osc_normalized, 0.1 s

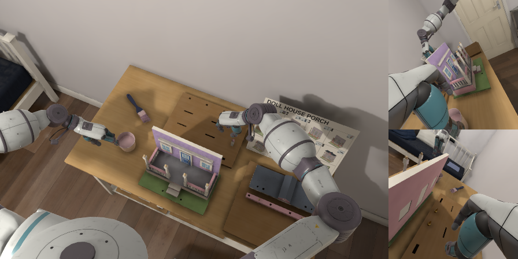R 705 -148 203, 0 -2 -100, 17 99 -2, 16, tips 21 33 153, 23 84 154, 9 54 93. L 490 348 174, 6 -25 -97, -22 94 -26, 46, tips 21 -12 153, 21 -103 154, 9 -54 93. Base. Camera 79 -208 1441, 42 15 -89, 32 -95 0

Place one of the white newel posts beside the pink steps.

[0.051, -0.050, -0.119, 0.005, -0.003, -0.006, 0.72, 0.000, 0.000, 0.000, 0.000, 0.000, 0.000, 0.000, 0.000, 0.000, 0.000, 0.000, 0.000, 0.000, 0.000, 0.000, 0.23, 0.000, 0.000, 0.000, 0.000, 0.000, 0.000, 0.000, 0.000, 0.000, 0.000, 0.000, 0.000]
